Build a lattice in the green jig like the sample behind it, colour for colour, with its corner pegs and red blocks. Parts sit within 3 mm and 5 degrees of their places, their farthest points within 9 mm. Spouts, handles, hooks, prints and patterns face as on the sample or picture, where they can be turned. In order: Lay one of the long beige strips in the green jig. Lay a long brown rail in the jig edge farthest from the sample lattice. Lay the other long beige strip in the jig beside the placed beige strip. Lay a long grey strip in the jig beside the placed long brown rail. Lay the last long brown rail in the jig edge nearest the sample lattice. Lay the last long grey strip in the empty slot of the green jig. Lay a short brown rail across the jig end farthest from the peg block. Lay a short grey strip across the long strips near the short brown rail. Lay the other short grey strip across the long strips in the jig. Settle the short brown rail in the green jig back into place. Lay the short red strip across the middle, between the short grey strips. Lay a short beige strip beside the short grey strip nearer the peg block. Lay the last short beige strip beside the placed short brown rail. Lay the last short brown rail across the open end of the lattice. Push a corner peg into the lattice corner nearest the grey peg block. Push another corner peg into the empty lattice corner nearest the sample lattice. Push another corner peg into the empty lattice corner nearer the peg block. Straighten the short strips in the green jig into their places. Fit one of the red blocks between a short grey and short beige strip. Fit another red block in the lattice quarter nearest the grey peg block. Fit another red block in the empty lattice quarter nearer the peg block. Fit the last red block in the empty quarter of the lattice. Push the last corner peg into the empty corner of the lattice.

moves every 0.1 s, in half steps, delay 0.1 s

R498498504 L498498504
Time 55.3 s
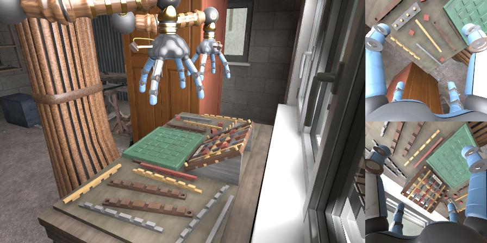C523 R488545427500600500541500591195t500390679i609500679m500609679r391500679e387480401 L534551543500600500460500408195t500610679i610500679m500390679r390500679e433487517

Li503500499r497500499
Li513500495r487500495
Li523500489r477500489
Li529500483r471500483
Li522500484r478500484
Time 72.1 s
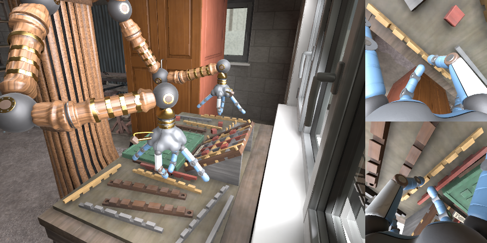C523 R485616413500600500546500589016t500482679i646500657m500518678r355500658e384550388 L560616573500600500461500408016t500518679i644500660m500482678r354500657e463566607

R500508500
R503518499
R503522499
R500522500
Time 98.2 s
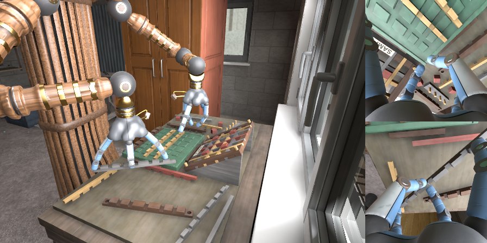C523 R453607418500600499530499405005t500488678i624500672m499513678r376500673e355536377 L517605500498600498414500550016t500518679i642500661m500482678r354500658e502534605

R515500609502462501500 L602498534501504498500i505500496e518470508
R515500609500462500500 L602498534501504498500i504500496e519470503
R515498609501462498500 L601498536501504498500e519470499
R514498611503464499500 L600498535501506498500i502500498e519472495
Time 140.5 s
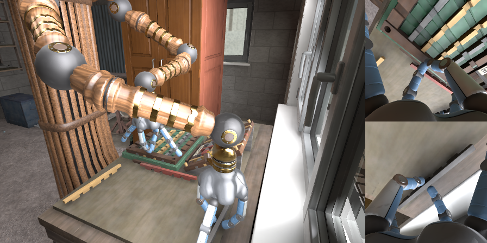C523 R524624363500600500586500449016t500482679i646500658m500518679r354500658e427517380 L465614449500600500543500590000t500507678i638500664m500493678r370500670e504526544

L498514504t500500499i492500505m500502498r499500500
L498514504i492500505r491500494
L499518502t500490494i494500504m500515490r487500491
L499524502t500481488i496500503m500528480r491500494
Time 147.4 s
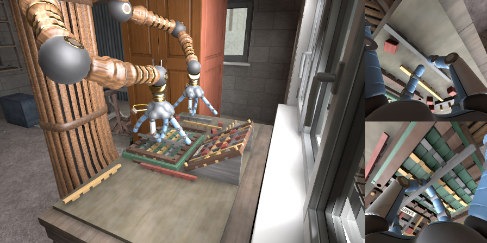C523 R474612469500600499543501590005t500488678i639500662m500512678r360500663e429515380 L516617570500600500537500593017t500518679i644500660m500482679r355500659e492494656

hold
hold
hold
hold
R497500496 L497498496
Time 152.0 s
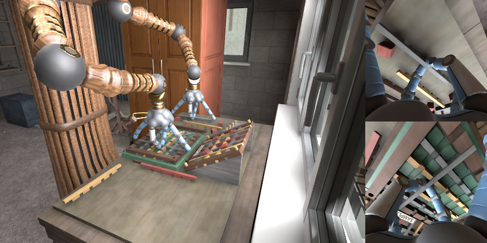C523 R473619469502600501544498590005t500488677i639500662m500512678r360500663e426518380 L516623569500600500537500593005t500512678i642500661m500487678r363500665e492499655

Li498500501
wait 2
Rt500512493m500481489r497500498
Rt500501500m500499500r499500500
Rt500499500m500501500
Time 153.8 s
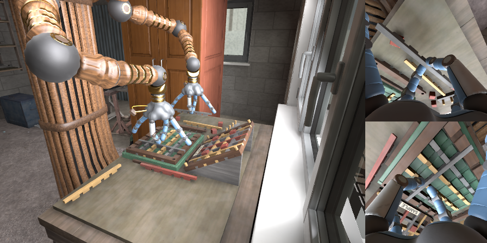C523 R475609463501600501543499590013t500484678i641500660m500517679r362500665e424513376 L514611564500600500538500593005t500512678i639500662m500487678r361500664e493493655

R521492400500498500500t500499501e460456464 L459488404
R520500397499498502500i502500499r496500497 L457494401500502500500
R520504397i503500498 L455498400500504500500
R519512408498498499500r495500496 L457500401e543538410
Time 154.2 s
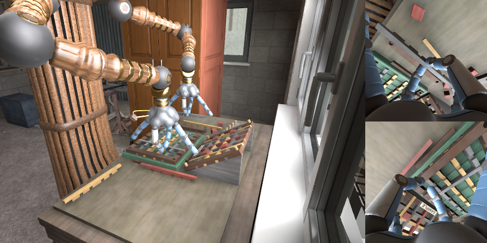C523 R480608441500600501542499591015t500482679i644500659m500517679r362500664e416503368 L506608543500600500539500592005t500512678i639500662m500487678r361500664e502499642

R515526424498498499500r495500496 L457500401e541534406
R508534448r495500495 L456500402500502500500e533538404
R505534475 L458498402498504499500e526538403
R502526492r496500496 L456498402e521536400
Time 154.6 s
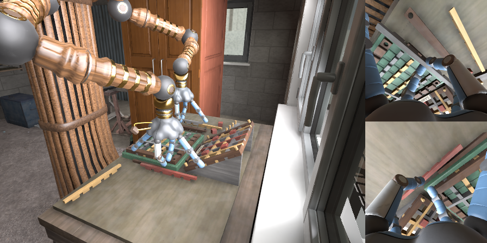C523 R483615426500600500541500591015t500482679i646500657m500518679r358500661e410502365 L496609518500600500541500591005t500512678i639500662m500487678r361500664e512509616

Rr497500497 L456500402e516534397
L460502407499502502500
R496498503 L462506415
Rr497500497 L469512432498502499500
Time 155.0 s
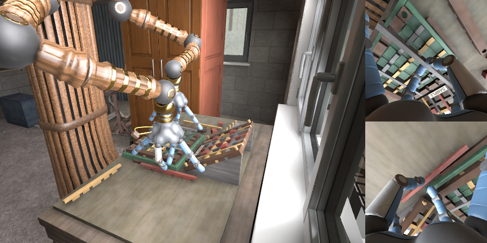C523 R483616426500600500541500591015t500482679i646500657m500518679r359500662e410503365 L488609499499600501542500591005t500512678i639500662m500487678r361500664e515514599

L481518460
Rr497500497 L491516484
Rr497500497
Rr497500497
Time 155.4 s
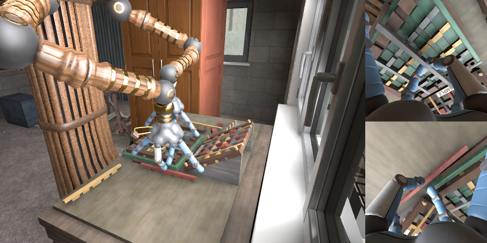C523 R483616426500600500541500591015t500482679i646500657m500518679r361500664e410503365 L484613491500600500543500590005t500512678i639500662m500487678r361500664e514519588

hold
hold
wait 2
R500498504 L500500504
hold
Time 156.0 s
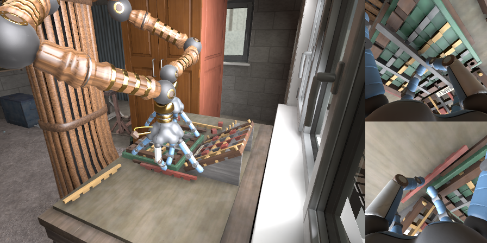C523 R483616426500600500541500591015t500482679i646500657m500518679r363500665e410503365 L484613491500600500543500590005t500512678i639500662m500487678r361500664e514519589

hold
R498498504
hold
R498496504t500503500m500498500r491500492
R495486504t500505500m500496500
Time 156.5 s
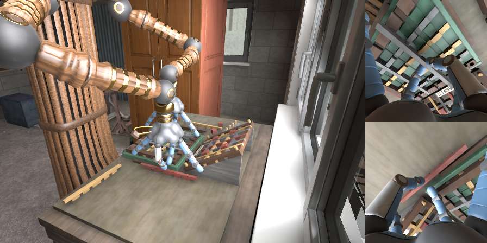C523 R483616426500600500541500591015t500483679i646500657m500517679r363500665e410503365 L485613492500600500543500590005t500512678i639500662m500487678r361500664e514519589

R491474509t500505500m500496500
R473468524t500505500m500495500
R455470539t500505500m500495500
R440480554499502502500t500506500m500495500e495500497
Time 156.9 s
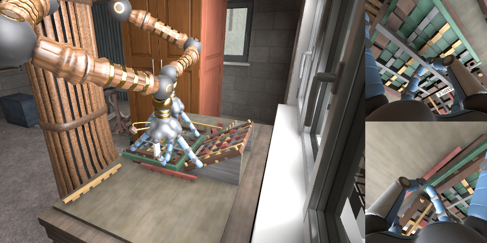C523 R479611429501600500541500591004t500489679i646500657m500513679r359500662e407501364 L485613492500600500543500590005t500512678i639500662m500487678r361500664e514519589

R431490563m500495500
R426496564t500503498m500496498
R425498566t500512493i495500504m500483490r498500498
R425500566502502501500t500515491i493500506m500479487r504500503
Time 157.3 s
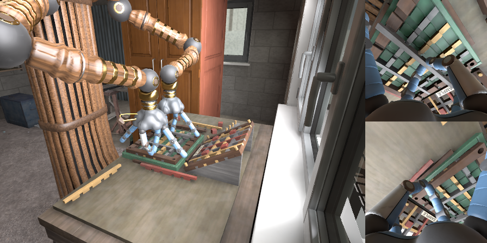C523 R466609441500600500542500591000t500493679i646500657m500509680r359500662e406503364 L485613492500600500543500590005t500512678i639500662m500487678r361500664e514519589

R427502565t500508496i492500506m500490494r511500508
R435506560500502500500t500503499i492500506m500496498r507500505
R445510550t500502498i492500506r499500499
R463516534i492500505r493500495
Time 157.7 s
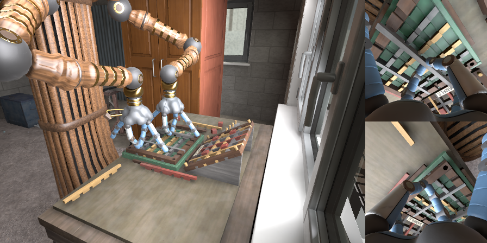C523 R449610455501600500543500590000t500494679i636500665m500509679r373500672e403512367 L485613492500600500543500590005t500512678i639500662m500487678r361500664e514519589

R479518518i494500504r491500494
R491512509i497500502m500496497r492500494
Ri501500500r493500495
hold
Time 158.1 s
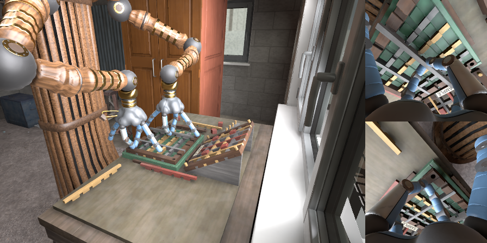C523 R445613459501600500543500590000t500493679i630500669m500509679r367500668e403515368 L485613492500600500543500590005t500512678i639500662m500487678r361500664e514519589

R499498502
hold
R502504501t500502499
R503510499
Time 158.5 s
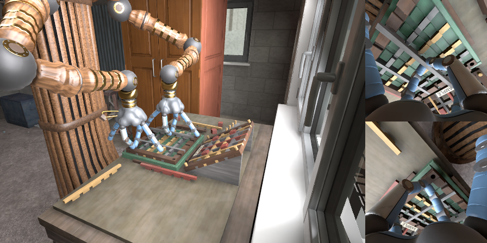C523 R445613459500600500543500590000t500493678i631500669m500509678r363500665e403515368 L485613492500600500543500590005t500512678i639500662m500487678r361500664e514519589

R502512501
R499512502m500497498
R499518502t500511493i501500499m500484490
R499522502t500520486i498500501m500471479r501500501
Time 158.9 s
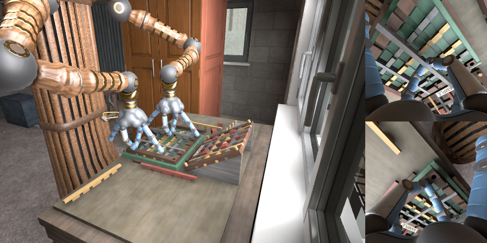C523 R446614459500600500543500590000t500493678i631500669m500509678r363500665e403515368 L484613492500600500543500590005t500512678i639500662m500487678r361500664e514519589

R499526502t500524483i495500503m500465473r504500503
R499530502i492500505r505500504
R497532501i492500505r505500504
Rt500523484i493500504r504500503
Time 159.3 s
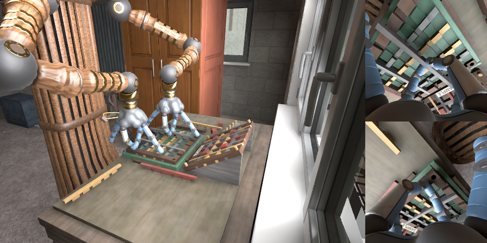C523 R446615459500600500543500590000t500495677i627500671m500508677r366500667e403516368 L484613492500600500543500590005t500512678i639500662m500487678r361500664e514519589

Rm500465474r503500502
Rt500524484i497500501
Ri497500501
Ri497500501r501500501
Ri497500501
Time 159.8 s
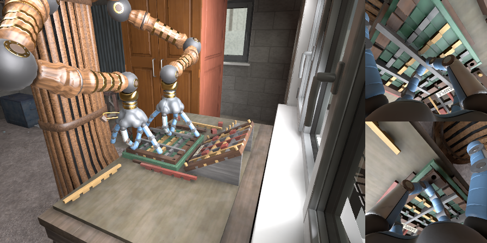C523 R446615459500600500543500590000t500496677i618500676m500508677r370500671e403516368 L484613492500600500543500590005t500512678i639500662m500487678r361500664e514519589

hold
Ri498500501
hold
hold
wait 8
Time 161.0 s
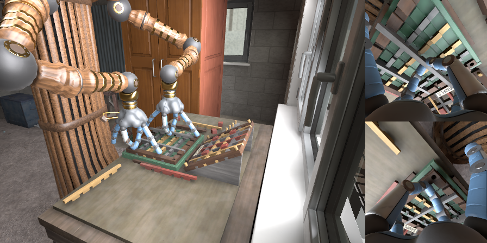C523 R446615459500600500543500590000t500496677i615500677m500508677r373500672e403516368 L484613492500600500543500590005t500512678i639500662m500487678r361500664e514519589

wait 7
R497534501
hold
R496536503
R495538502
hold
R494538503
hold
hold
hold
L500502500
L501506498503500499500
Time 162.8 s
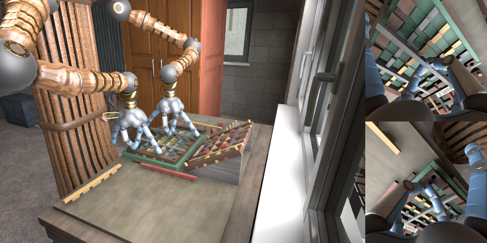C523 R446615459500600500543500590000t500496677i615500677m500508677r373500672e403516368 L485613492500600500543500590005t500512678i639500662m500487678r361500664e514519589

L500510500
L500512500
L500514500
L499516502
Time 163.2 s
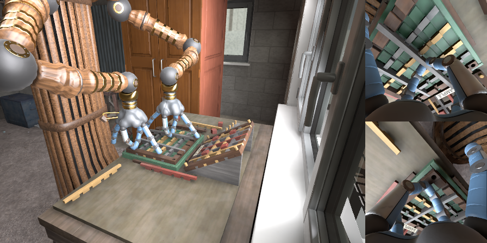C523 R446615459501600500543500590000t500496677i615500677m500508677r373500672e403516368 L485615492500600501543499590005t500512677i639500662m500487678r361500664e514520588

L500514500
L500508500
L499504502
L498504504
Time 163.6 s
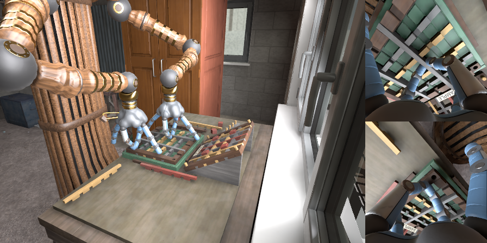C523 R446615459501600500543500590000t500496677i615500677m500508677r373500672e403516368 L485617491500600501543499590005t500512677i639500662m500487678r361500664e513521587

L497504501
L498506499
L500504500
L499504502
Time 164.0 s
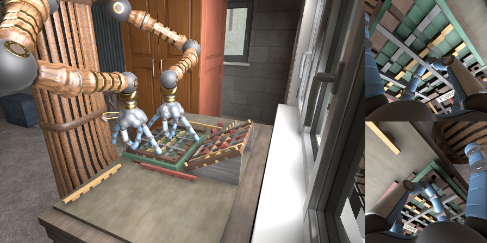C523 R446615459501600500543500590000t500496677i615500677m500508677r373500672e403516368 L485618492500600501543499590005t500512677i639500662m500487678r361500664e513522587

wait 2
R495540502 L500506500
hold
L499506502
hold
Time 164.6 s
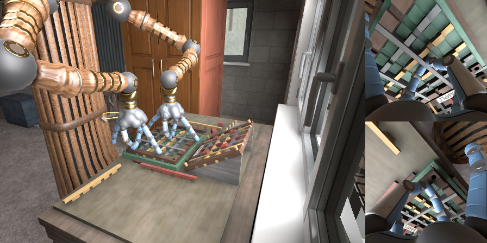C523 R446615459501600500543500590000t500496677i615500677m500508677r373500672e403516368 L485619491500600501543499590005t500512677i639500662m500487678r361500664e513522587

R495542502
L499508502
hold
hold
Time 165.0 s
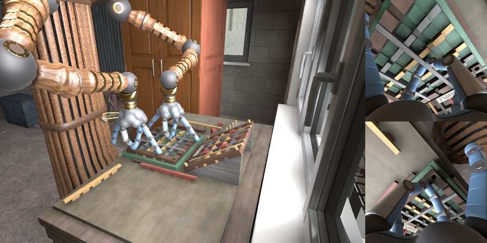C523 R446615459501600500543500590000t500496677i615500677m500508677r373500672e403516368 L485619491500600501543499590005t500512678i639500662m500488678r361500664e513522587

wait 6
R495542502 L499508502
hold
hold
hold
L499510502
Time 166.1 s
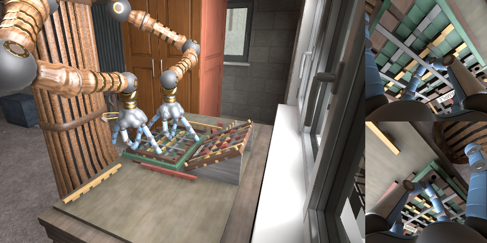C523 R445615459501600500543500590000t500496677i615500677m500508677r373500672e403516368 L485619491500600501543499590005t500512678i639500662m500488678r361500664e513522587

hold
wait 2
R495526502t500520486i503500498m500468477r496500497 Lt500488493m500518489
R496510503t500507494i515500492m500483489r490500493 Lt500499500m500501500
R497492501t500492500i522500488m500502499r483500487 Lt500501500m500499500
